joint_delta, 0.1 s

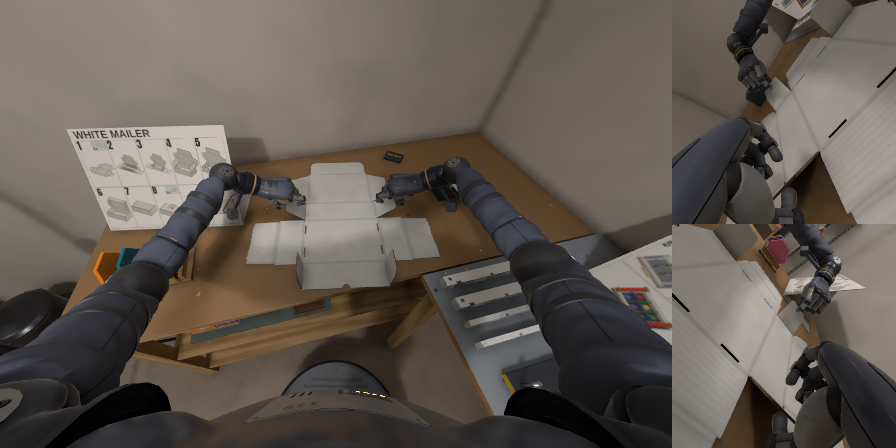R joints 54 29 -46 53 106 -73 -99, 640 -162 42, 24 32 -92, -13 95 29, 19, tips 17 23 106, 17 71 108, 6 43 74, -10 40 66, -22 39 59. L joints 44 29 -35 68 94 -69 -87, 623 143 43, 28 -29 -91, 4 96 -29, 18, tips 17 -23 107, 17 -70 108, 7 -43 74, -10 -40 66, -22 -39 59. Torso joints 700. Base. Head 1 52. Camera 125 1 585, 62 1 -79, 1 -100 0

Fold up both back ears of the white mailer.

R510499486535514514534499t500501500i500500500m499500500r500500500l500500500 L510487498521496504534499t499500500i500500499m500499499l500500500 B500500500
